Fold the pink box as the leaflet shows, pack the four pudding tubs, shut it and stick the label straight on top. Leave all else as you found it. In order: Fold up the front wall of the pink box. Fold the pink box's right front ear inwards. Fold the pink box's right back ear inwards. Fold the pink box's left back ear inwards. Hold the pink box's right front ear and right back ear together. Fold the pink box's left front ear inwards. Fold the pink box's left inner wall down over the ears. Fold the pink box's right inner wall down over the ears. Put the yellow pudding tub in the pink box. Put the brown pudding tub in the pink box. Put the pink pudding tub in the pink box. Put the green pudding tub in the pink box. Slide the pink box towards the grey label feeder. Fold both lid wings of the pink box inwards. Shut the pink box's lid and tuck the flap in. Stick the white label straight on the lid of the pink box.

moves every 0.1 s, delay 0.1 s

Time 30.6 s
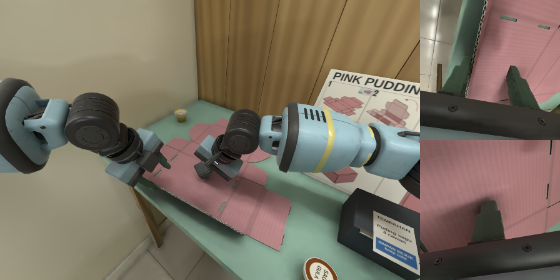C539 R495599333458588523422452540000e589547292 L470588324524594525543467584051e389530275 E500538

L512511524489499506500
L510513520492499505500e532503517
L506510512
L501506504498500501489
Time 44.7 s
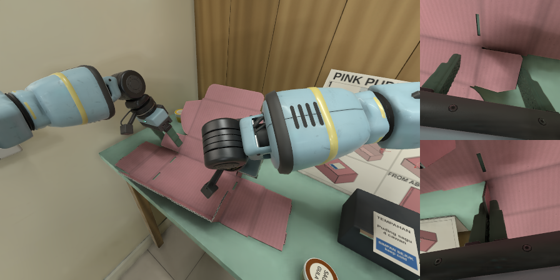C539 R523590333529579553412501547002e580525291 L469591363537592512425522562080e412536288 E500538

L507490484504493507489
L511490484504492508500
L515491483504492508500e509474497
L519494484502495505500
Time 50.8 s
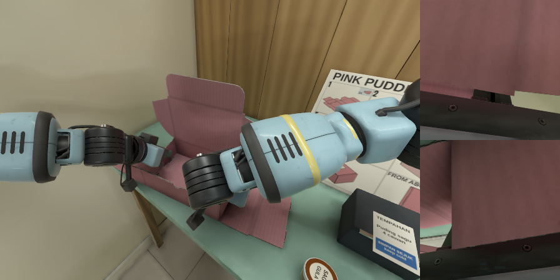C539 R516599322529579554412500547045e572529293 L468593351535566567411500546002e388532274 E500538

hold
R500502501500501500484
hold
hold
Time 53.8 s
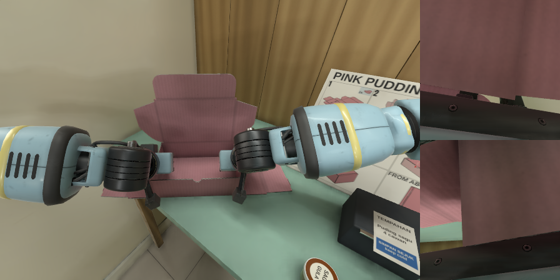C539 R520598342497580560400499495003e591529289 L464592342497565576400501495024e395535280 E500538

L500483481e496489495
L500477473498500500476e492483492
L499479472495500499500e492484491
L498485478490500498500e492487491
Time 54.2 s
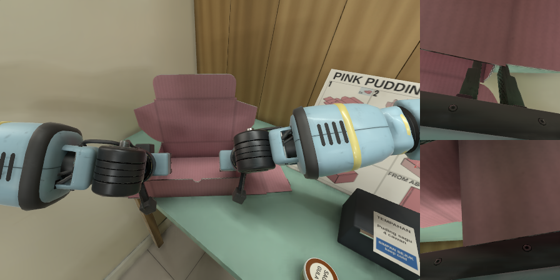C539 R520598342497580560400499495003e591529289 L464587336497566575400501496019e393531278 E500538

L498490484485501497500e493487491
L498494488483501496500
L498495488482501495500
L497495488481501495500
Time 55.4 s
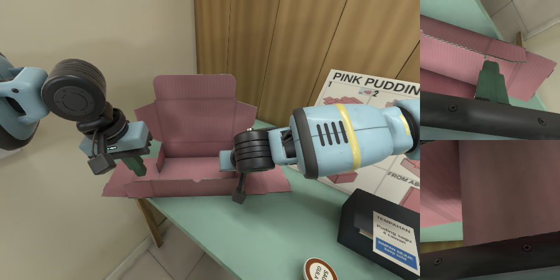C539 R520599342497580560400499496003e591529289 L461578316515598513402516493000e386526271 E500538

L502502464494500499500e491497491
L502512461e489500490
L502526470e492509495
L496536487e492515497
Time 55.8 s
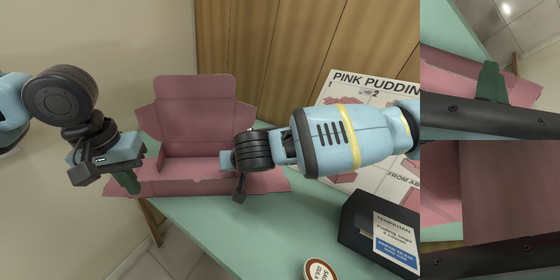C539 R520598342497580560400499496003e591529290 L462580303517598502402517492000e383526269 E500538

L486535504
L480525520
L479513533
L488505541
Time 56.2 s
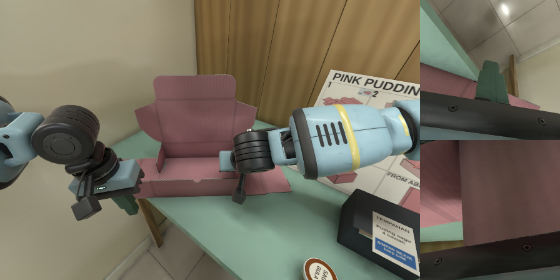C539 R520599342497580560400499496003e591529290 L457593303517598501402517491000e380533267 E500538

L503501544
L520500539e529499525
L533500531e535495527
L541500516
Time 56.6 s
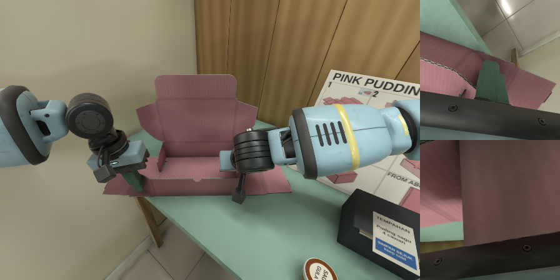C539 R520599342498580560400500497003e591529290 L457594320517598501402517491000e386535274 E500538

L542499501
L536500488
L523500481
L511500483
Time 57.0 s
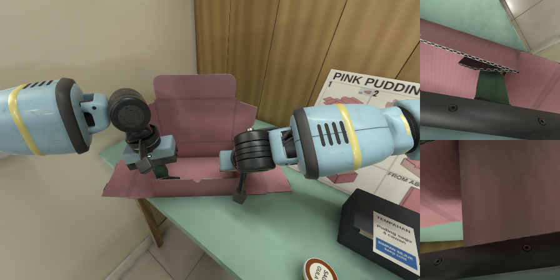C539 R520599342497580560400499495003e591529289 L474594322517599501402517492000e398534282 E500538

hold
L502500497
hold
L501500498
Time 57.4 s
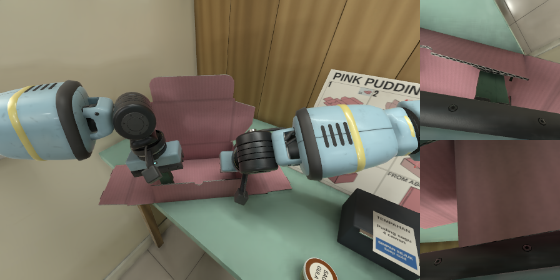C539 R519599342494580560400498492003e592529289 L476594319517599502402517491000e399533282 E500538

L496496505
L486490519e496496497
R501502502502503500500 L477478527e494492495
R500501500501501503500 L476465524e495486494
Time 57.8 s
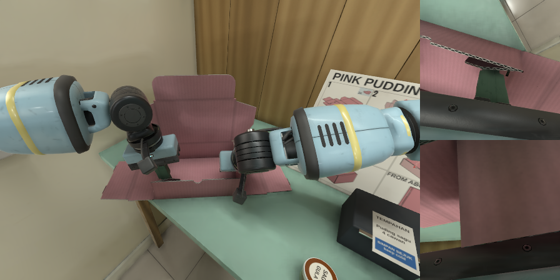C539 R520599342496580561400499495003e591529289 L472591324517598501402517491000e398533282 E500538

R501500498501500507500 L474458516504500500500e489481489
R502500499501500512500 L468457509512499501500e476480479
R502500500500500516500 L462461504517497502500
R502501501499500518500 L459463501518496502500
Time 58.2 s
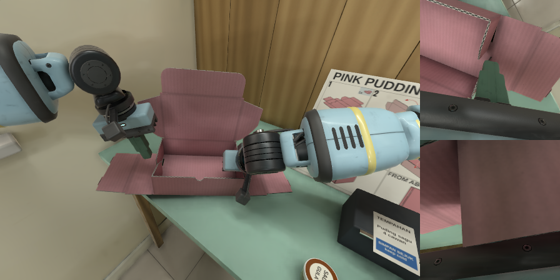C539 R520598341487579560401487495003e596530288 L460574329516598512402517492000e392526276 E500538

R502501501500501517500 L456468500515497501500
R502501501500500515500 L452478499510498501500
R501501501500500511500 L452494498505499500500
L459510498e478511476
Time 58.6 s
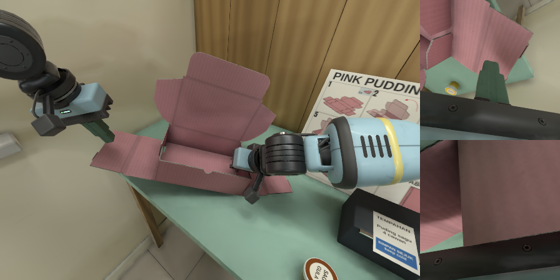C539 R521598341469575559407465496003e606536284 L440562329514594532402517492000e378524262 E500538

L474522499e486511485
L491527499e493510494
L501524500500500501500
L502512500
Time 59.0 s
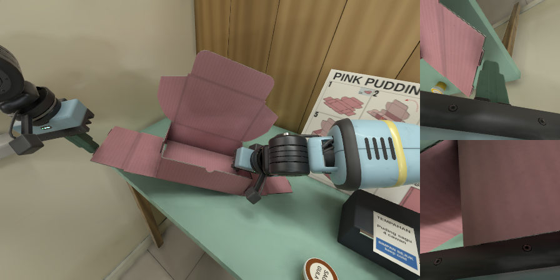C539 R521598342468574559407463496003e608538283 L431571328514594532402518492000e371529255 E500538

hold
hold
hold
R500501500501500500500 L508491501500500499500
R499501500501500497500 L516483502500500497500
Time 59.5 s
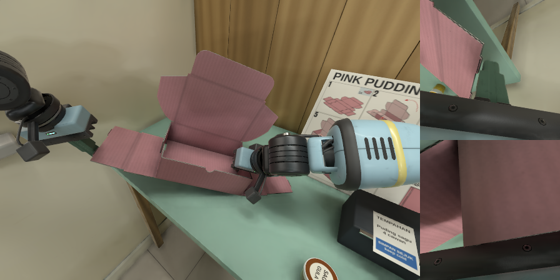C539 R521598342468574559407463496003e608538283 L432573328514594532402517492000e371530255 E500538

R499501500501500491500e486490507 L518487502497501496500
R497500500502500486500 L518499501495501495500
R497500500502499484500 L519508502494501494500
R497501500502499483500 L520512502493502493500
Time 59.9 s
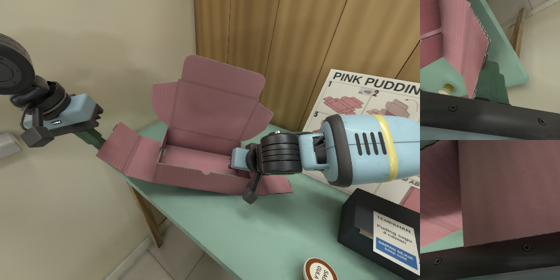C539 R521598341478577560403475496003e602534286 L438568328519594529403522492000e374528258 E500538

R497501500502499485500e473488509 L520514502493502494500
R497500500502499487500 L521513502494502495510
R498500501502499492500 L526506502495502498508
R499501501501499497500 L531499503495501502510e525490522
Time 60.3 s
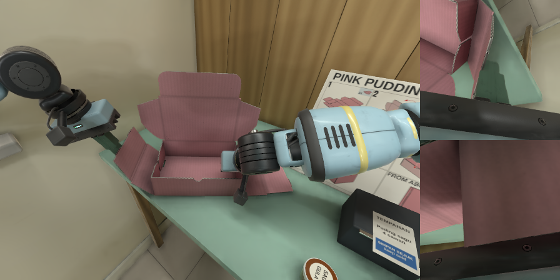C539 R520599341496579561400497496003e592529289 L447574329528594519405530492001e378530264 E500538

L535495503495501505500
L534497503495501506524
R499500500 L531506502495501510500
L526515502495501514539
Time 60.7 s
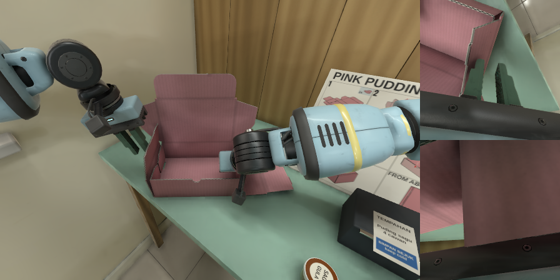C539 R520598341497579561400500496003e591529289 L460572330523597511403524492025e390526274 E500538

L521523502497501515500
L515527501498500514511e533498516
L506524501
L498518500500500503495
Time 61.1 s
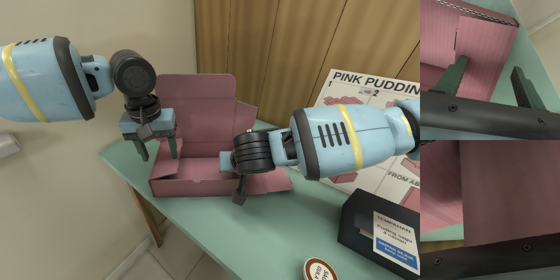C539 R520598341497579561400500496003e591529289 L470581331502600505400503492062e406524283 E500538

L496517500
L498519500500500500495
L499526500
L499532500499500499492
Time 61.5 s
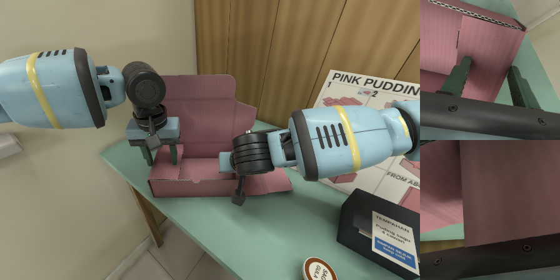C539 R520599342498579561400500496003e590529290 L469585332499600506400500492053e407526285 E500538

L497538500499500499500
L496544499
R499503503500500500500 L499502504500500500500
hold
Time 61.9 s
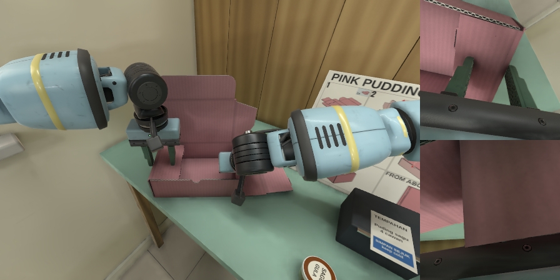C539 R519599342498579561400500497003e590529291 L468585333496600507400497492047e407526286 E500538

R501502502 L502503504
L500505499
hold
L499505501500500499515
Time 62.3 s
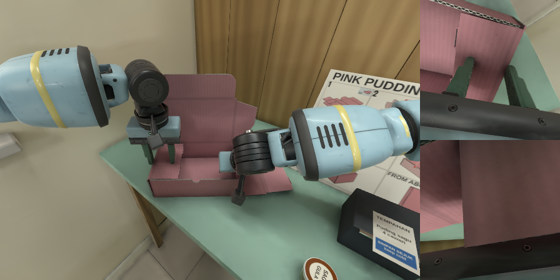C539 R520598342498579561400500496003e591529290 L469584332496600506400496492045e408526285 E500538

L498504501499502498500
L496503502499504496500
L497500502499504496500
L498500501500502498500
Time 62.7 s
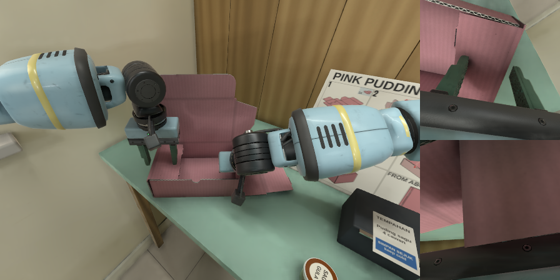C539 R519598341498579561400500496003e590529290 L468585332499600505400499495060e406527284 E500538

hold
hold
L501504502
L503508503500500500497
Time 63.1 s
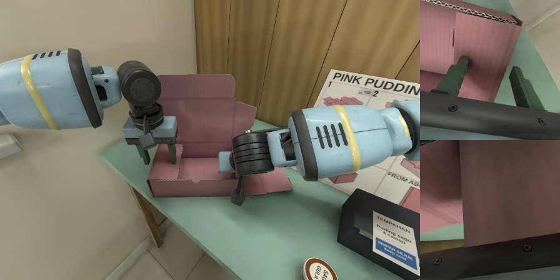C539 R519598341498579561400500496003e590529290 L468584332501600505400501496060e405527284 E500538

L503512502
L502514501500500500493e503502502
L501517500
L500517500500500500493
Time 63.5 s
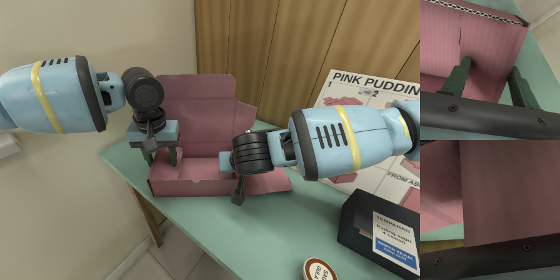C539 R520599341498579561400500497003e590529290 L469588333501600505400501496052e406529285 E500538

L498518500
L496516500500500501500
L498515500500500503500
L500512500500500504493
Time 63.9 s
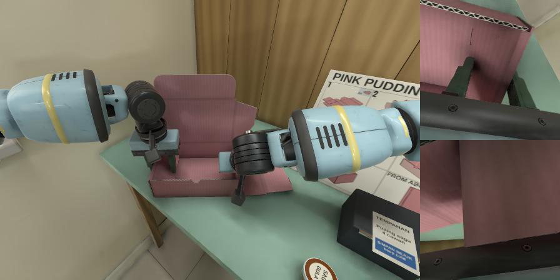C539 R519599342498579561400500496003e590529290 L468595333501600505400501496045e406531285 E500538

L500509500500500504500
L499507500499500503461
L497505500
L499504499500500500500
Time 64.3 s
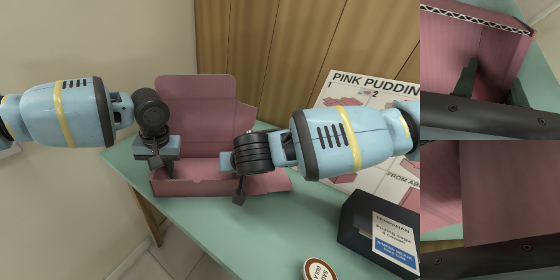C539 R520599342498579561400500496003e591529290 L467598333496600505400496496030e407533286 E500538

L500504499500500499500
L502504500500500497500
R496502500 L501504500500500495500
L500503500500500493500
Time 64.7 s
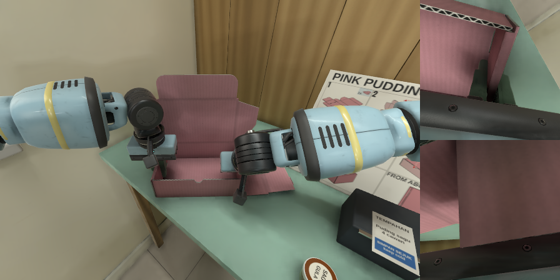C539 R520599342498579561400500497003e591529290 L466598333500600505400500496009e404533285 E500538

L500503500500500493500
L501503500500500493511
L501503500500500493500
hold
